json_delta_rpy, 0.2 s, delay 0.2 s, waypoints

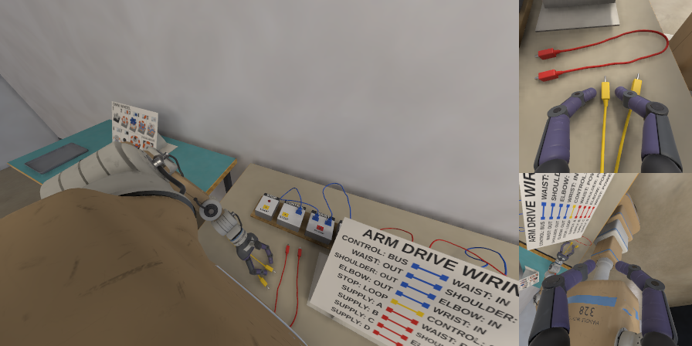R 315 -298 1280, -20 36 -91, -57 -80 -19, 28, tips 0 -23 146, 0 22 146. L 232 219 840, 25 -67 -70, -94 -35 1, 26, tips 0 22 146, 0 -21 147. Base. Head 50 44. Camera 67 64 1525, 46 56 -69, 77 -64 0

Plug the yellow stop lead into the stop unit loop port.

{"right": {"position": {"x": -0.2, "y": 0.1, "z": 0.2}, "rotation": {"roll": 0.7, "pitch": -0.2, "yaw": 0.2}, "grip": 0.22, "thumb": {"thumb_x": 0.0, "thumb_y": 0.1, "thumb_z": 0.0}}, "left": {"position": {"x": 0.3, "y": -2.0, "z": -5.2}, "rotation": {"roll": 0.2, "pitch": 0.0, "yaw": 0.1}, "grip": 0.08, "thumb": {"thumb_x": 0.0, "thumb_y": -7.8, "thumb_z": 0.2}, "index": {"index_x": 0.0, "index_y": 9.1, "index_z": 0.0}}, "head": {"pan": -0.2, "tilt": 0.0}}
